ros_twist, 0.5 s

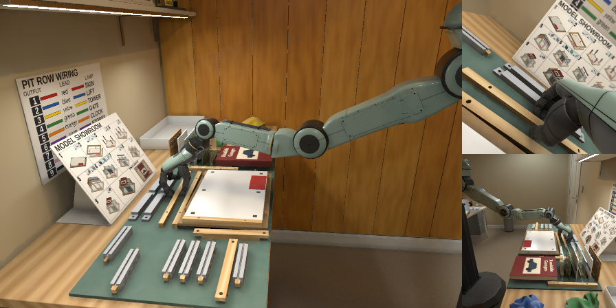R 892 43 34, 1 0 -100, 97 26 0, 23, tips 19 35 149, 31 77 150, 8 77 149, -13 48 80. Base. Camera 313 970 581, 34 -87 -36, -93 -36 -3

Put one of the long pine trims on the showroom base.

twist: {linear: {x: 0.000, y: 0.000, z: -0.001}, angular: {x: 0.00, y: 0.00, z: 0.00}}
gripper: {position: 0.013}
thumb: {thumb_x: 0.000, thumb_y: 0.009, thumb_z: 0.000}
index: {index_x: 0.000, index_y: -0.013, index_z: -0.002}
middle: {middle_x: 0.000, middle_y: -0.009, middle_z: -0.001}
ring: {ring_x: 0.000, ring_y: 0.000, ring_z: 0.000}
cmd_vel: {linear: {x: 0.000, y: 0.000}, angular: {z: 0.000}}
